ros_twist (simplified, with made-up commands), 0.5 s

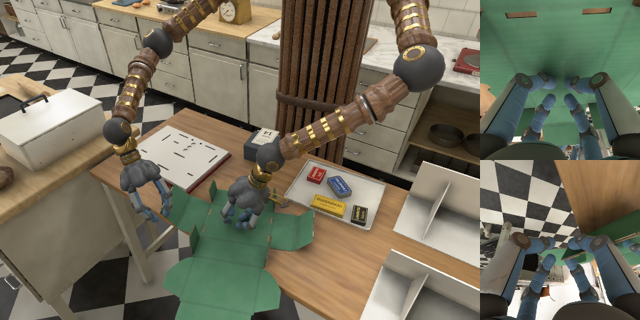R 829 -263 77, 24 50 -83, -26 86 44, 30, tips 0 -25 179, 27 6 180, 0 25 179, -25 0 179. L 717 -47 26, 14 -35 -93, 59 78 -21, 30, tips 0 24 178, 23 1 178, 0 -25 179, -25 0 179. Base. Camera 1333 275 863, -69 -33 -65, -41 91 -3

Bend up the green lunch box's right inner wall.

right_twist: {linear: {x: -0.022, y: 0.074, z: 0.023}, angular: {x: -0.05, y: -0.02, z: 0.01}}
right_gripper: {position: 0.030}
right_thumb: {thumb_x: 0.000, thumb_y: 0.000, thumb_z: 0.000}
right_index: {index_x: -0.006, index_y: -0.007, index_z: -0.002}
right_middle: {middle_x: 0.000, middle_y: 0.000, middle_z: 0.000}
right_ring: {ring_x: 0.000, ring_y: 0.000, ring_z: 0.000}
left_twist: {linear: {x: 0.000, y: 0.000, z: 0.000}, angular: {x: 0.00, y: 0.00, z: 0.00}}
left_gripper: {position: 0.042}
left_thumb: {thumb_x: 0.000, thumb_y: -0.002, thumb_z: 0.000}
left_index: {index_x: 0.005, index_y: -0.002, index_z: 0.002}
left_middle: {middle_x: 0.000, middle_y: 0.000, middle_z: 0.000}
left_ring: {ring_x: 0.000, ring_y: 0.000, ring_z: 0.000}
cmd_vel: {linear: {x: 0.000, y: 0.000}, angular: {z: 0.000}}
